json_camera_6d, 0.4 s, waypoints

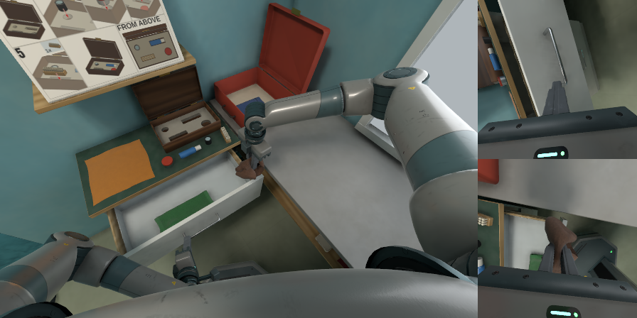R 53 24 794, 0 58 82, 58 67 -47, 14. L -205 323 780, -25 -28 93, 18 93 33, 0. Base. Head -8 55. Camera 938, 0 -57 -82
{"right": {"position": [0.053, 0.024, 0.794], "rotation": [0.814, -0.476, 0.334, 0.581, 0.665, -0.469], "gripper": 0.014}, "left": {"position": [-0.205, 0.323, 0.780], "rotation": [0.950, -0.253, 0.182, 0.184, 0.927, 0.328], "gripper": 0.000}, "base": [0.000, 0.000, 0.000], "head": [-0.140, 0.961]}

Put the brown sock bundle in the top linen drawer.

{"right": {"position": [-0.051, 0.034, 0.858], "rotation": [0.834, -0.451, 0.319, 0.552, 0.688, -0.471], "gripper": 0.008}, "left": {"position": [-0.205, 0.323, 0.780], "rotation": [0.950, -0.252, 0.183, 0.183, 0.927, 0.328], "gripper": 0.000}, "base": [0.000, 0.000, 0.000], "head": [-0.143, 0.959]}
